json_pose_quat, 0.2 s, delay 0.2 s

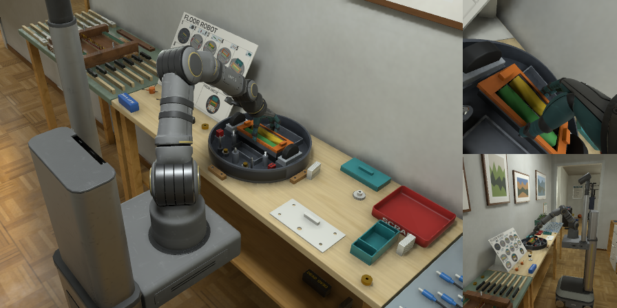R 531 196 64, -5 -4 -100, 100 0 -5, 71, tips 13 -1 105, 17 82 105, 4 83 105. Base. Camera -392 -712 922, 53 61 -59, 76 -65 1
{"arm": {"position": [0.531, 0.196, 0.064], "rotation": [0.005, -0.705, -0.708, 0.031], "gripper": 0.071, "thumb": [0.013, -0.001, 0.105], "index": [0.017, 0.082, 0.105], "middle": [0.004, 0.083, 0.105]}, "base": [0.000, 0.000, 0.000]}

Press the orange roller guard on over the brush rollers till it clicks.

{"arm": {"position": [0.530, 0.196, 0.061], "rotation": [-0.007, -0.706, -0.708, 0.013], "gripper": 0.056, "thumb": [0.012, 0.014, 0.106], "index": [0.016, 0.072, 0.107], "middle": [0.004, 0.079, 0.106]}}
